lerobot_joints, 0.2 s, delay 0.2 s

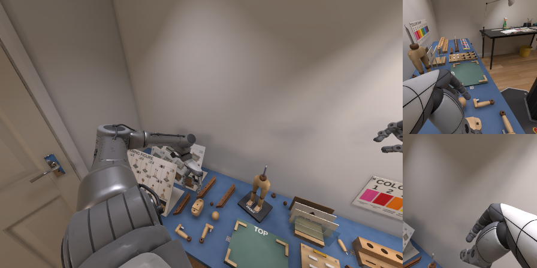R joints 77 38 -42 90 93 -54 24, 701 66 599, -16 57 -81, 66 67 34, 7, tips 16 34 135, 17 67 135, 7 47 80, -11 44 71. L joints 0 84 -22 91 130 -73 -58, 358 531 194, -43 -25 -87, -56 83 4, 41, tips 12 -11 134, 16 -90 136, 7 -47 80, -11 -43 71. Torso joints 858. Base. Head 55 30. Camera 106 78 822, 50 71 -50, 82 -57 0
{"right_j1.pos": 77.1, "right_j2.pos": 37.7, "right_j3.pos": -41.6, "right_j4.pos": 90.4, "right_j5.pos": 93.2, "right_j6.pos": -54.2, "right_j7.pos": 23.6, "right_grip.pos": 6, "right_thumb_x.pos": 15.8, "right_thumb_y.pos": 34.4, "right_thumb_z.pos": 134.7, "right_index_x.pos": 16.7, "right_index_y.pos": 67.4, "right_index_z.pos": 135.5, "right_middle_x.pos": 7.2, "right_middle_y.pos": 47.2, "right_middle_z.pos": 80.4, "right_ring_x.pos": -10.7, "right_ring_y.pos": 43.5, "right_ring_z.pos": 70.9, "left_j1.pos": 0.4, "left_j2.pos": 84.2, "left_j3.pos": -21.7, "left_j4.pos": 90.9, "left_j5.pos": 130.2, "left_j6.pos": -73.2, "left_j7.pos": -58.2, "left_grip.pos": 40, "left_thumb_x.pos": 12.1, "left_thumb_y.pos": -10.9, "left_thumb_z.pos": 134.0, "left_index_x.pos": 16.4, "left_index_y.pos": -90.4, "left_index_z.pos": 135.9, "left_middle_x.pos": 6.8, "left_middle_y.pos": -46.7, "left_middle_z.pos": 80.1, "left_ring_x.pos": -10.7, "left_ring_y.pos": -43.1, "left_ring_z.pos": 71.4, "t1.pos": 858.3, "forward.pos": 0.0, "left.pos": 0.0, "turn_left.pos": 0.0, "pan.pos": 55.0, "tilt.pos": 30.1}

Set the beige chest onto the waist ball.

{"right_j1.pos": 77.0, "right_j2.pos": 37.9, "right_j3.pos": -41.5, "right_j4.pos": 90.9, "right_j5.pos": 93.1, "right_j6.pos": -54.2, "right_j7.pos": 23.8, "right_grip.pos": 6, "right_thumb_x.pos": 16.3, "right_thumb_y.pos": 34.4, "right_thumb_z.pos": 134.7, "right_index_x.pos": 16.7, "right_index_y.pos": 67.1, "right_index_z.pos": 135.4, "right_middle_x.pos": 7.1, "right_middle_y.pos": 47.3, "right_middle_z.pos": 79.6, "right_ring_x.pos": -10.7, "right_ring_y.pos": 43.7, "right_ring_z.pos": 70.7, "left_j1.pos": 17.3, "left_j2.pos": 66.7, "left_j3.pos": -29.4, "left_j4.pos": 68.4, "left_j5.pos": 118.7, "left_j6.pos": -87.3, "left_j7.pos": -63.0, "left_grip.pos": 40, "left_thumb_x.pos": 12.4, "left_thumb_y.pos": -11.0, "left_thumb_z.pos": 134.0, "left_index_x.pos": 16.3, "left_index_y.pos": -90.5, "left_index_z.pos": 135.9, "left_middle_x.pos": 6.8, "left_middle_y.pos": -46.7, "left_middle_z.pos": 80.2, "left_ring_x.pos": -10.7, "left_ring_y.pos": -43.1, "left_ring_z.pos": 71.5, "t1.pos": 858.4, "forward.pos": -0.1, "left.pos": 0.2, "turn_left.pos": 0.0, "pan.pos": 54.8, "tilt.pos": 30.1}
